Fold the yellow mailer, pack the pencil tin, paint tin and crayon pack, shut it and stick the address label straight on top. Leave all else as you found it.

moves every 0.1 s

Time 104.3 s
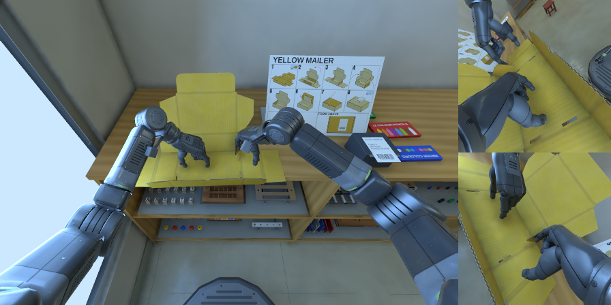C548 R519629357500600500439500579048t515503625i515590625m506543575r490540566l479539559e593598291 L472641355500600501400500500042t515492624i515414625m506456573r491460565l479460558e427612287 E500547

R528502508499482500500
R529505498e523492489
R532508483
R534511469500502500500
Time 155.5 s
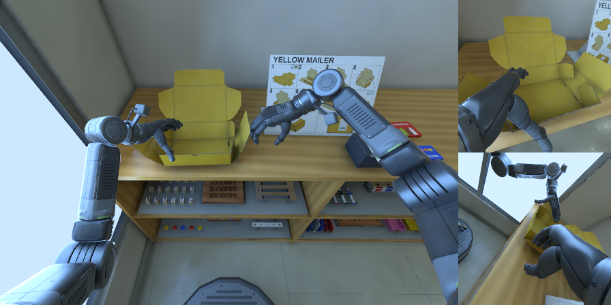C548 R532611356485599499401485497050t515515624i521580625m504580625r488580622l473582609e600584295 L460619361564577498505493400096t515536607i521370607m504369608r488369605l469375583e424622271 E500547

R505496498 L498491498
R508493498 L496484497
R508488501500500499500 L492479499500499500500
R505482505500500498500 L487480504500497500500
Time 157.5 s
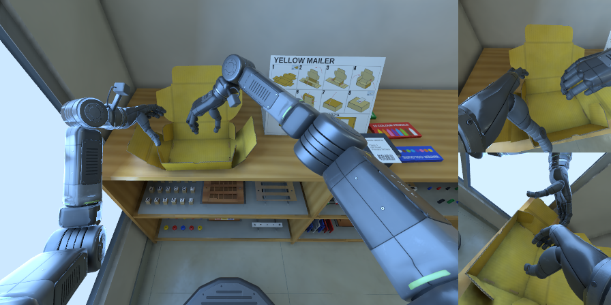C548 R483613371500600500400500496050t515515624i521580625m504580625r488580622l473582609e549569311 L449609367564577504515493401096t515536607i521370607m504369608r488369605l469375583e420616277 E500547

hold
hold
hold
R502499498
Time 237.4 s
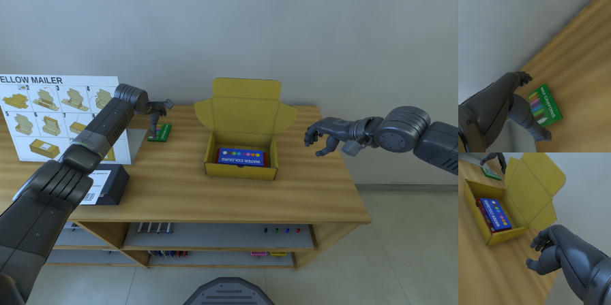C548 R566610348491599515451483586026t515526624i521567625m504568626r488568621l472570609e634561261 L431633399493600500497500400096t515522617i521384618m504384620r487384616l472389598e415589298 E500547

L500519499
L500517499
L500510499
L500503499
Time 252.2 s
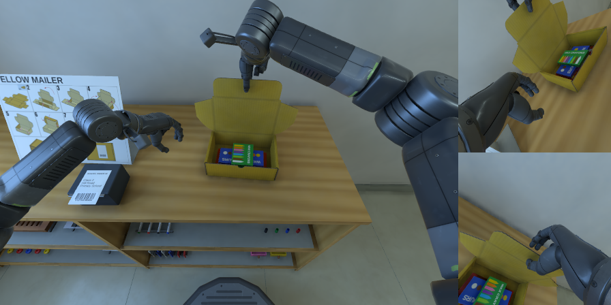C548 R515577383501599513509487599027t515526624i524567625m506569625r490540566l478539559e579549310 L458611352511598514443518420034t515477624i523428626m506428625r490460566l479461559e387591273 E500547

Rt501506498i499495499m500496498r500500499 Lt500493499i500505499m500504499l500500499
R502498499t500501500i500499500m500498500r499500500 L502498499t499503501i500499500m500499500l501500500
Rt500505499i500498499m500497499r500500499
Rt501512497i500494498m500494498r500500497l501501498 Ll500500501
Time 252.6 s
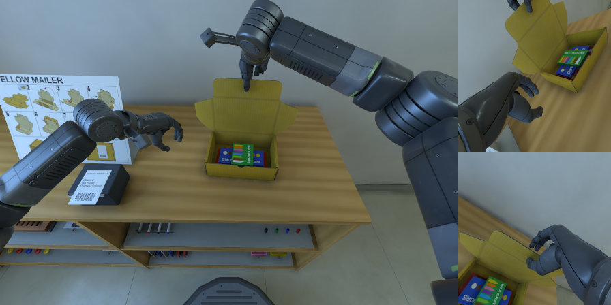C548 R516577383501599513509487599022t515528624i523565625m506566625r490540566l478539559e579549310 L458610352511598514443518420031t515476624i523430625m506429625r490460566l479461559e387591273 E500547

Rt500501500i500500501m500499500r501500500l501500500 Lt500502500
Rt500505499i500498500m500498500r500500499l500500499
Rt499492502i500505501m500504502r500500502l500500501
Rt500499501i500497500m500497501l500500501
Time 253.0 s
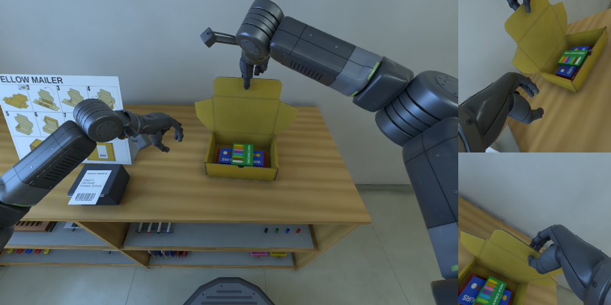C548 R516577383501599513509487599015t515533623i523563625m506563624r490540565l479539558e579549310 L458610352511598514443518420034t515478624i523429625m506429625r490460566l478461560e387591273 E500547

R501499498501500500500t500500502i500498501
R501499498502500500500t500503501m500495500
R501499498503500500500t500504500i500495500m500495500
Rt500505500i500495500m500495500
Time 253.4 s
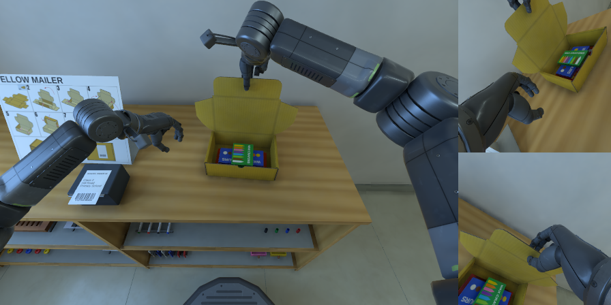C548 R516577383502599516509484598011t515534624i523560626m506559625r490540566l479539560e580549310 L458610352511598514443518420034t515478624i523429625m506429625r490460566l478461560e387591273 E500547

R501499498502500500500t500505500i500494500m500495500
R501499498503501500500t500504500i500495500m500495500
R501499499503500500500t500505500i500494500m500495500
R502500499506500499500t500501500i500499500m500499500
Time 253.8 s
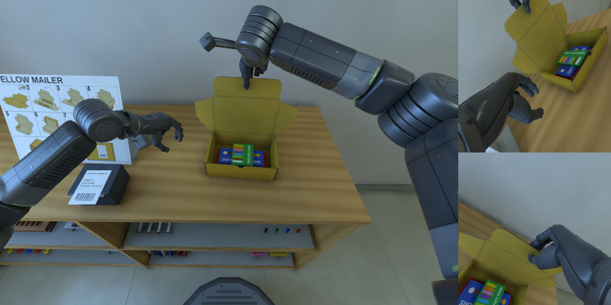C548 R515577382502598519510481598001t515538625i524554626m506554626r490540566l479539560e581550310 L458610352511598514443518420034t515478624i523429625m506429625r490460566l478461560e387591273 E500547

R502502498512500498500t502518493i498492496m499493496r500500498l500500499
R501503497518500498500t504533483i496485492m499486491r500500497l500500497
R501503497520500498500t506542473i495479488m498480486r500500497l501500497e510508497
R502503496520500498500t506539475r500500497
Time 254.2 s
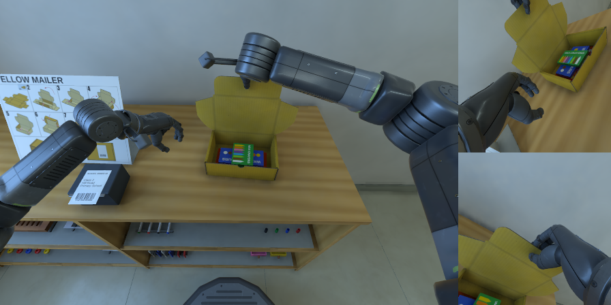C548 R516578383504592539509461592000t514542623i522553625m502553625r490540563l479539557e584552309 L458610352511598514443518420034t515478624i523429625m506429625r490460566l478461560e387591273 E500547

R501504495520500498500t507538476i496478488r500500497l501501498
R500506492520500499500t506537477r500500497l501500498
R499508488520500499500r500500497l500500498
R499513485519500498500r500500497l500500498e503516498
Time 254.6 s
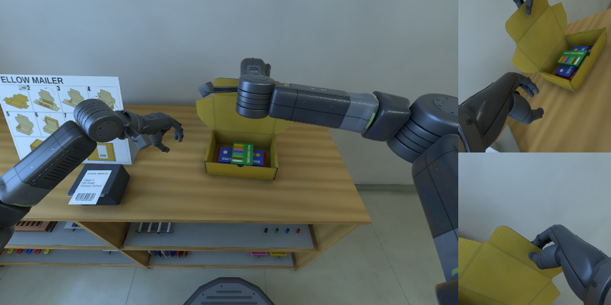C548 R516578382506580560508440580000t516542623i523554625m506554625r490540560l479540555e587558308 L458610353511598514443518420034t515478624i523429625m506429625r490460566l478461560e387591274 E500547

R499519484518500498500e502518498
R499524486518500498500t505536478m498479486r500501498l500501498e498520499
R499529489518500498500t506536476m498479487
R500532493518500497500
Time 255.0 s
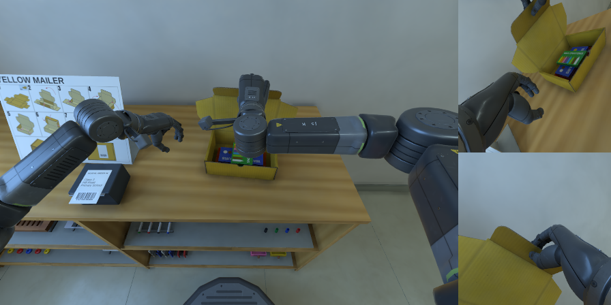C548 R515582376508558581506418557000t516544622i524555625m506555625r491541557l479540552e587564309 L458610353511598514443518420034t515478624i523429625m506429625r490460566l478461560e387591275 E500547

R500533498518500498500t506536477i495477489r499501499l500501499
R501529501517500498500
R501528502515500498500
R501524502509500498500t506538476r500502499e491516499
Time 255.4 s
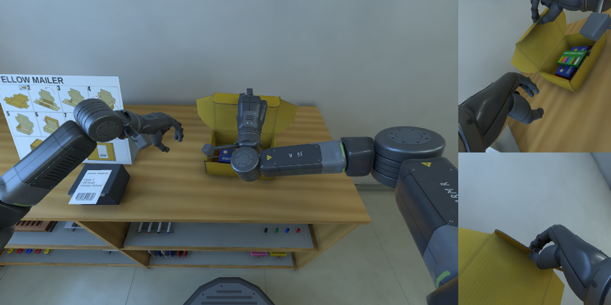C548 R515589375509536593504407536000t516542623i523555625m506555625r490541557l478541551e584574307 L458610353511598514443518420034t515478624i523429625m506429625r490460566l478461560e387591274 E500547

R501519502503500499500e494508500
hold
hold
hold
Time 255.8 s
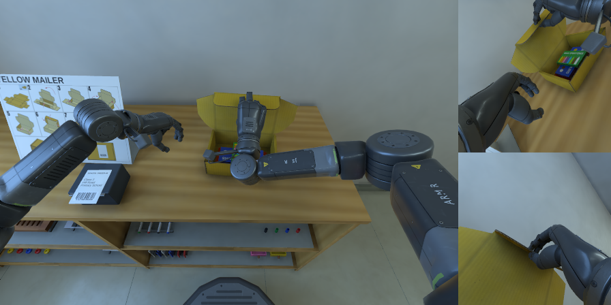C548 R515591376509526596504404526000t516542623i523555626m506557625r490543556l478541551e582575308 L458610353511598514443518420034t515478624i523429625m506429625r490460566l478461560e387591274 E500547

hold
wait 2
R500508499492500499500t502521490i498488495m499488494 L502488510496496496500
R500504496489500500500t501500500i500499500m500499500 L502476519493491491500
R500500495488500500500t500499500i500501500m500501500 L503470524491489489500
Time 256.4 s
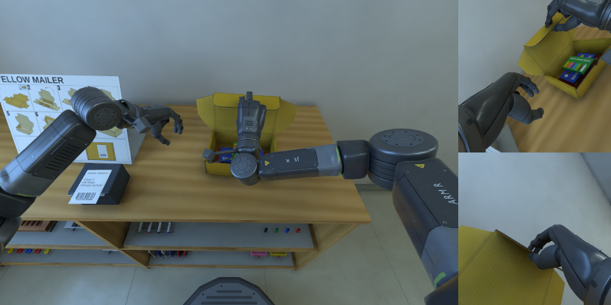C548 R515591374509533594504406533002t516541623i524558627m506558626r490543556l478541551e583574307 L459604357518598509451517415034t515478624i523429625m506429625r490460566l478461560e389590277 E500547

R500496495489500501500t500499500i499501500m500501500 L502471523490489489500
R500492495491500501500t500499499i499500499m500501499 L502470523490489489500
R500490494492500500500t500498499i499501499m500502499 L502469522490489488500
R500489493492500500500t499490501i500507499m500508500r500498503l500499501 L504471523491489488500
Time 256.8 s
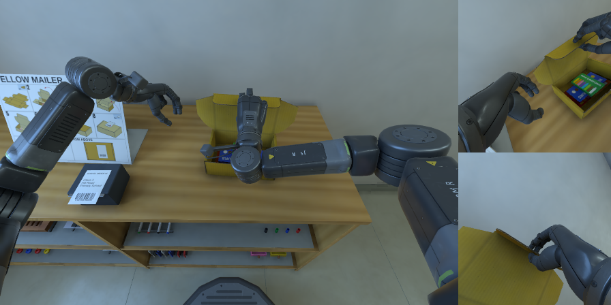C548 R515588372509544590504410543007t516539623i523561626m506561625r490543556l478541551e586571307 L460593366533594499466511406034t515478624i523429625m506429625r490460566l478461560e395587286 E500547

R500488491492500501500t499484502i500513499m500515500r500497504l500498505 L506474525491489489500
R500486485492500501500t499486501i500514498m500515499r500498506e503488501 L511483530491489489500
R499482479492500501500m500506500e504487501 L516491535491489489500
R500481475492500501500t500496500i500501500m500498500l501500502e504487501 L522499540491488489500
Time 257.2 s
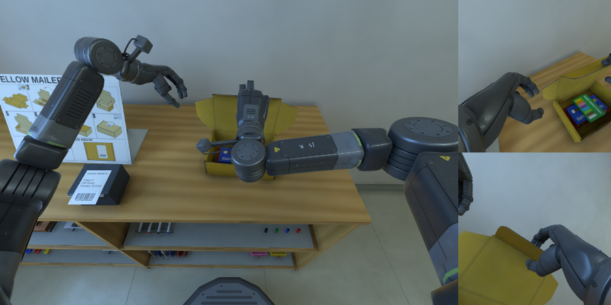C548 R514583365508554584505416553036t515524624i523575624m506575625r490540562l478539556e587567307 L465587379548587493482502402034t515478624i523429625m506429625r490460566l478461560e404583295 E500547

R504482476491500502500i500497501m500496501r500500502l501500502 L524503540492489489500
R517488483488498505500r500500502 L518504527495493493500
R531493491486497508500r500500502l500500502
R542497495485496510500r500500502e552493472 L501499500500499500500
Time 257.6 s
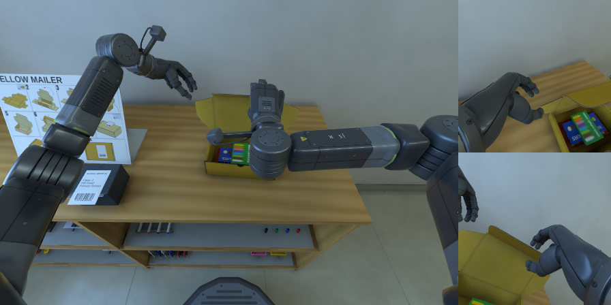C548 R522579359501567574510426567034t515522624i523572625m506572626r490540564l479539558e596564303 L471588388556583491490496401034t515478624i523429625m506429625r490460566l478461560e414580301 E500547

R544499496484495511500r500500502e554490466
R545499497484495512500e552489461
R545500498484495512500e549490457
R545500499484495512500e543490455 L500499500
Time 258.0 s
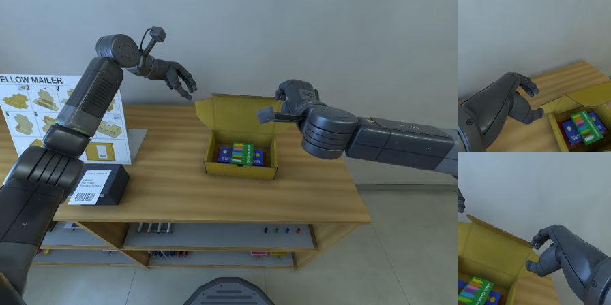C548 R538581358485581557515445582034t515522624i523572625m506572626r490540566l478539559e616560289 L470588388556583491490496401034t515478624i523429625m506429625r490460566l478461560e413580301 E500547

R543501500484495512500e538490455
R539501504484495512500
R533503510484495511500
R527505518484495511500
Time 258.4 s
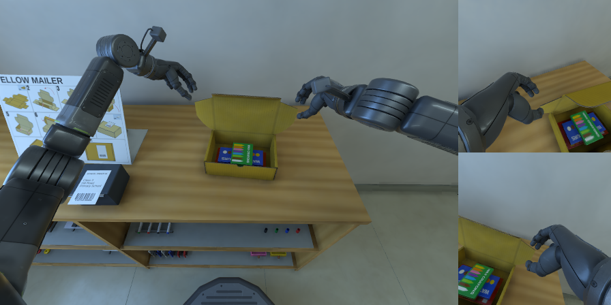C548 R553582360468588536516467593034t515522624i523572625m506572626r490540566l478539559e628557274 L470588388556583491490496401034t515478624i523429625m506429625r490460566l478461560e413580302 E500547

R520507525484495512500
R515508531484496512500
R511509534484496512500
R510509535484495511500
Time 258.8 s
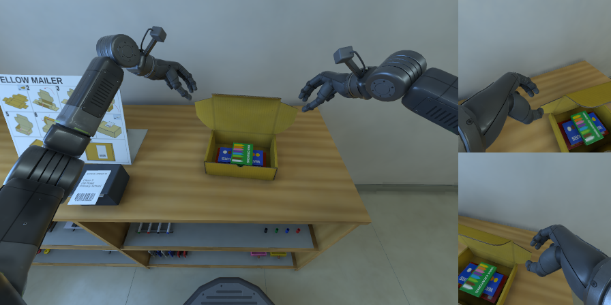C548 R558586372452586514513492599034t515522624i523572625m506572626r490540566l478539559e626556276 L471588388556583491490496401034t515478624i523429625m506429625r490460566l478461560e414580302 E500547

R508509534485495511500
R505505521491497507500
R501501507
R500498499
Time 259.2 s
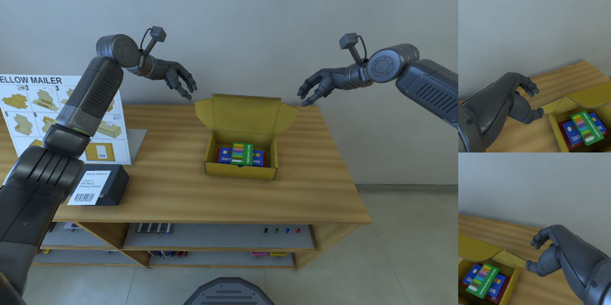C548 R560588379444583502509504599034t515522624i523572625m506572626r490540566l478539559e621557283 L471588388556583491490496401034t515478624i523429625m506429625r490460566l478461560e413580301 E500547

hold
hold
hold
hold
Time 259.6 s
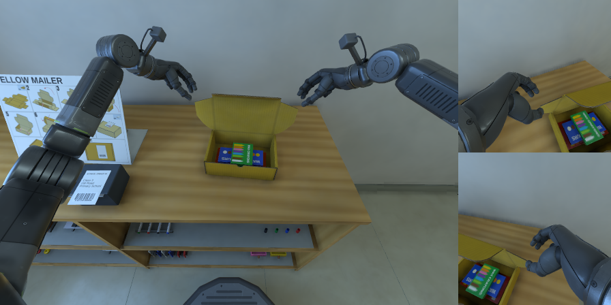C548 R560588379444583503510503599034t515522624i523572625m506572626r490540566l478539559e621557283 L470588388556583491490496401034t515478624i523429625m506429625r490460566l478461560e413580301 E500547

R497500500 L498499500
hold
hold
L499499499
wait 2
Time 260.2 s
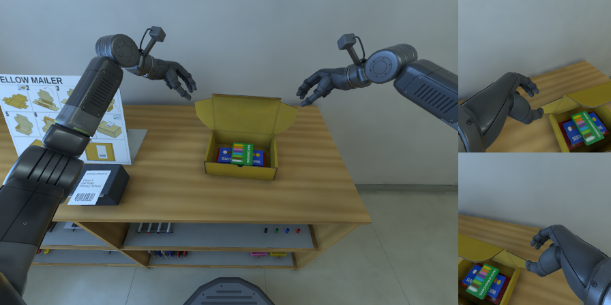C548 R560588379444583503510503599034t515522624i523572625m506572626r490540566l478539559e620557284 L470588388556583491490496401034t515478624i523429625m506429625r490460566l478461560e413580301 E500547

R494506497501500500500t500504500i501497500m500496500 L504506497502500500500t500496500i500504500m500503500
R489513496502501500500i501496500e500502500 L509514496503500500500t501494499i500502500m500502500l501500499
R486518496503501500500t500501500i500501500m500499500 L512519495503501500500t502480495i499509498m500508498r500499498l501500498
R487517496504501500500t501509498i499496499m500496498r500500499 L513518495503501499500t500499500i500502500m500502500r500500501l501500500
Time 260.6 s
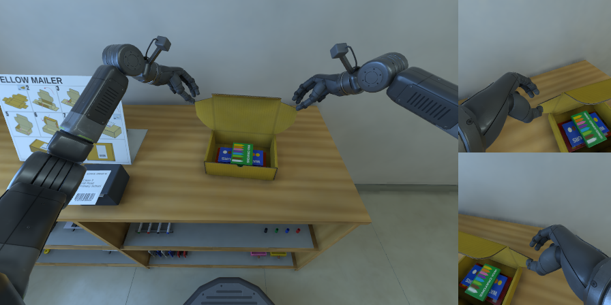C548 R556593379445583505511501599028t515525624i524569625m506568626r490540566l478539559e621558284 L473593387555583493490499401022t516469623i523433625m506432624r490460565l479461559e414584300 E500547

R486518496503500500500t500501500i500498500m500499500r500499500 L513517496503501499500t500491498i500505499m500505499r500500499l500500499
R487516496503500500500t500506499i500497500m500496499r500500499 L512517496503500499500t499509502i501497501m500498501r500500501l500500501
R491510497t501512497i499494499m500493498r500500497l501500498 L507511497502500500500
Rt500497501i500500501m500501501r500500501l500500501
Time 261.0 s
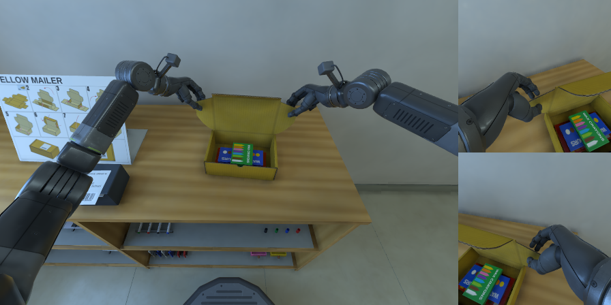C548 R552599378444583508511497599016t515533623i523565625m506564624r490540565l479539559e620561284 L478599386556583496489503401022t515471623i524433625m506433625r490460565l479461559e415589298 E500547

Rl500500501 Lt500503501
Ri501503501r500500502
Rm500502500
hold
hold
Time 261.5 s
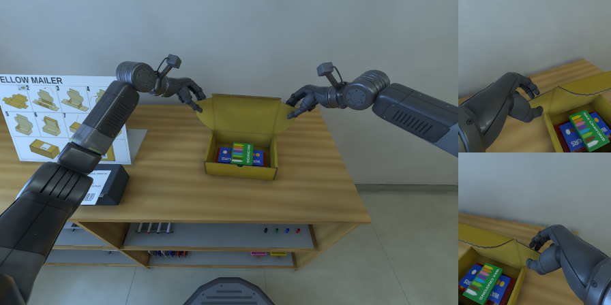C548 R552599378444583508511497599026t515527625i524567626m506567626r490540566l478539559e620561284 L478599386556583496489503401026t515474624i524433625m506433625r490460566l479461560e415589298 E500547

R500499499 L499498498
hold
hold
R500498499
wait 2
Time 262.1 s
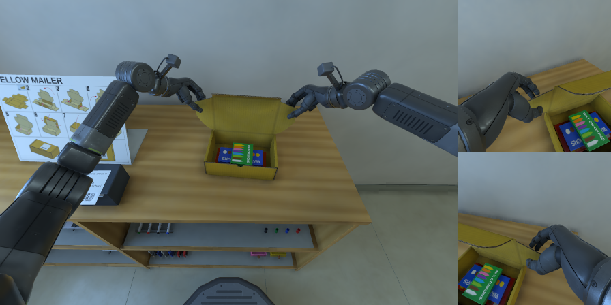C548 R552599378444583508511497599026t515526625i524567626m506568625r490540566l478539559e620561283 L478599386556583496489503401026t515474624i524433625m506433625r490460566l479461560e414589298 E500547

R499499498500505500500t500506500i500494500m500495500 L500499498500496500500t500494500i500504500m500504501
R499499497500509500500 L500499497500492499500
R499498496501511500500t500506500i500494500m500495500 L499499496500489499500t500495500i500505500m500505500
R499498497501511500500t500505500i500494500m500495500 L499499497500489500500t500495500i500505500m500506500
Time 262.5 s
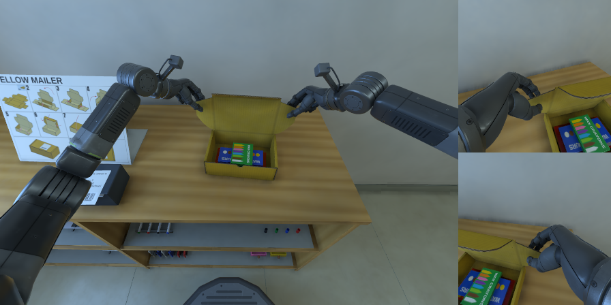C548 R552599377446583515522497597014t515533625i524561626m506562625r490540566l478539559e621561283 L478599386557582502500503400016t515468624i524437625m506437625r490460566l479461560e413591297 E500547

R498499497500511500500t500505500i500494500m500495500 L500499497500489500500t500496500i500505500m500505500
R498499498500511500500t500505500i500493500m500495500 L500499498500489500500t500496500i500505500m500505500
R498499498500511500500t500505500i500493500m500495500 L499499498500489499500t500495500i500505500m500506500
R498499497500511501500t500505500m500495500 L500499497500489499500t500495500i500505500m500506500e499502498
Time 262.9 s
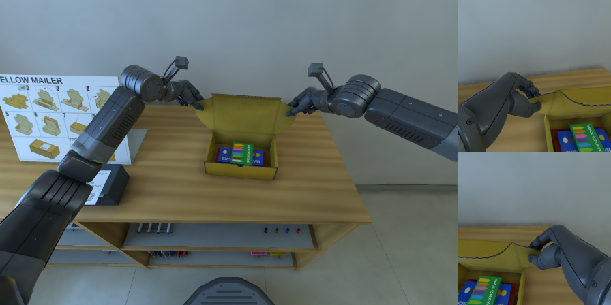C548 R552599377449582524537497593002t515538625i524553626m506556626r490540566l478539559e620562283 L478599385556582511516503401004t515462625i524444626m506444626r490460566l479461560e413593296 E500547

R499499497500511501500t500502500m500494500 L500499497500489500500t500495500i500505500m500503500
R499499497500511500500t501510496i498494497m500495497r500500499 L500499497500489500500t500500499i500505500m500500499
R498500496499514500500t503527487i496486494m499488492r500500497l501500498e493499508 L501499496499486500500t502483493i498507497m500510495r500500499l500500499
R496499496498518500500t506541476i494480490m498482487 L501499495498482500500t504468484i496513493m499519490r500500497l500500497
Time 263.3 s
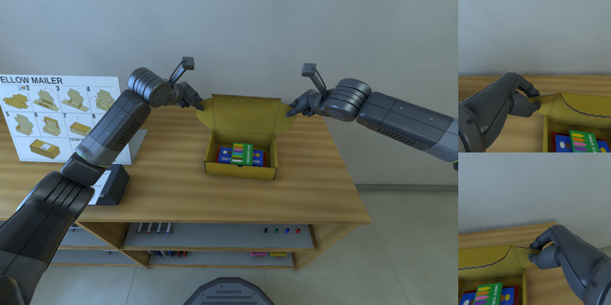C548 R552600377453582532553498585000t514540624i525550625m506555625r490540564l479539558e619563285 L478599385553582520533502406000t514460624i523449625m507444626r490460565l479461559e414594295 E500547

R496498495497520501500t507543473i493479489m498479486r500500497l501500497 L502499494497480500500t507458474i495518489m498524485
R495498494496519502500t508541474m498478486r500500497 L503499493496481499500t508459475r500500497l501500497
R492499491494516505500r500500497l500500498 L505499489493484496500m498524485r500500497l501499498
R488499488492514508500t509540475r500500497l500500498 L508499486491485494500t509461476l501499498
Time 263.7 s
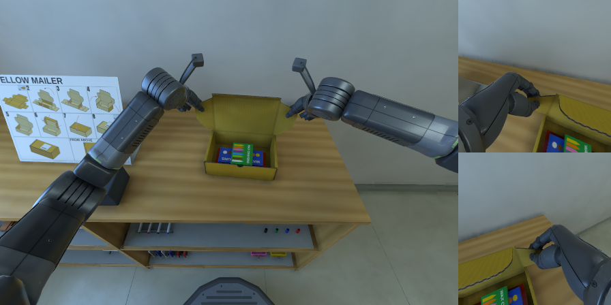C548 R551600374458583538573506568000t512542623i524550625m506556625r490540561l479539556e615563289 L478600382550582527555494417000t513458623i523450624m507444626r490460561l479460555e419595297 E500547

R486499488492515510500m498477486r500500497l500500498 L510498486490485492500m498525484r500500497l500500498
R484499491492516509500 L513498489490485493500
R483498495493516508500t510540475i493478488r500501498l500501498e482498516 L513498492491484493500r500499497l500500498
R484498497494516507500 L512498495493483494500m499521487l500499498
